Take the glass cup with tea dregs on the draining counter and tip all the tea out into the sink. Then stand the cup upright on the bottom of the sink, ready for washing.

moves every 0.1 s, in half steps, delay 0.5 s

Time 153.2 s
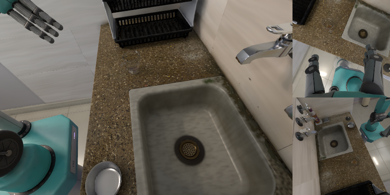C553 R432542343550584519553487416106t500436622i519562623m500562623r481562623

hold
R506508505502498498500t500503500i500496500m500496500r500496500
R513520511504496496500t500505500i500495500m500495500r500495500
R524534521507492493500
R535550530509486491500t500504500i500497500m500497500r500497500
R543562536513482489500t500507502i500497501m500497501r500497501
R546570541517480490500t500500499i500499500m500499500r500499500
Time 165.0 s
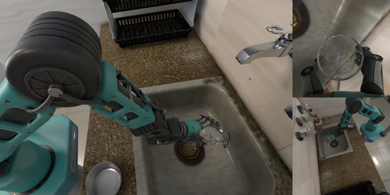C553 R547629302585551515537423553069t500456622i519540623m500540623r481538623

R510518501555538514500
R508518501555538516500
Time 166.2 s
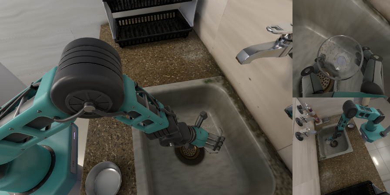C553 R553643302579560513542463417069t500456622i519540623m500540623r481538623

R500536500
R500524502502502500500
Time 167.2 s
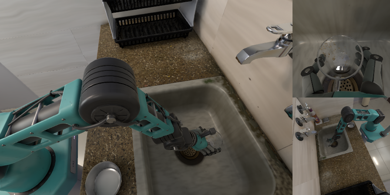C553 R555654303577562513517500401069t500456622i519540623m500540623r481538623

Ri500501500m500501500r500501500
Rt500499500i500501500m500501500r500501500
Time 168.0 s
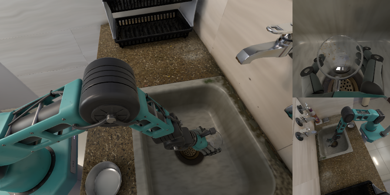C553 R555654303577563513517500401075t500453622i519542623m500542623r481541624

hold
hold
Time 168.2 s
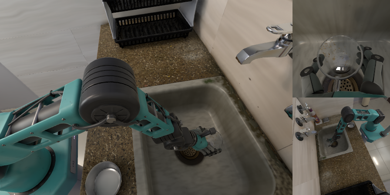C553 R555654303577562513517500401083t500449622i519547624m500547624r481547624

R498498500t500499500i500501500m500501500r500501500
R488488499t500495500i500505500m500505500r500505500
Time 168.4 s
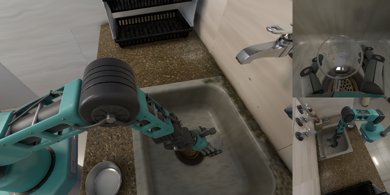C553 R555654303577562513517500401087t500448622i519549623m500549624r481549624

R476474496t500492500i500508500m500508500r500508500
R466460495t500492501i500510500m500509500r500509500
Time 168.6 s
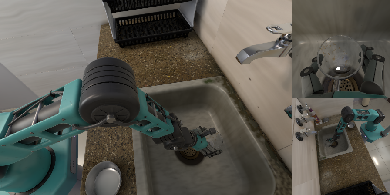C553 R555654303577563513517500401086t500449622i519550623m500550624r481550624

R459452492t500493501i500508500m500508500r500508500
R458440494t500494500
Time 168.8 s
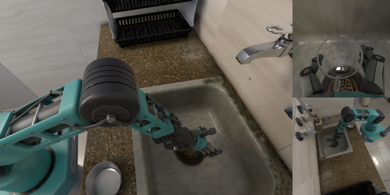C553 R555654303577563513517500401087t500449622i519550623m500550624r481550624

R460430494i500502500
R466416495r500501500
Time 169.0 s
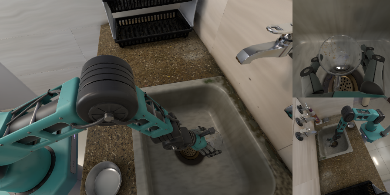C553 R553651302577562513517500401095t500445622i519554624m500554624r481554624

R474406495500500502500
R482408496
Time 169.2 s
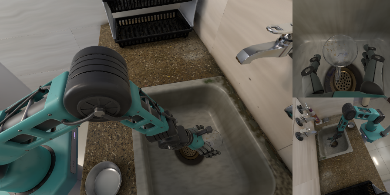C553 R548646301577562513517500401106t500440622i519561623m500560623r481560624

R484414498
R488432499
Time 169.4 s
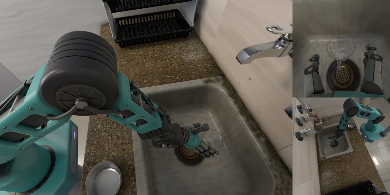C553 R544638301577562513517500401106t500437622i519563623m500563623r481562623

R492454499
R496478498
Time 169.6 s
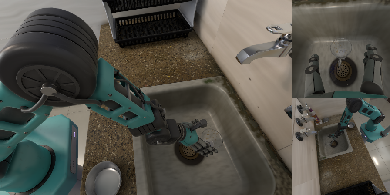C553 R541628300577563513517500401106t500436622i519563623m500562624r481563623

R500492500
hold
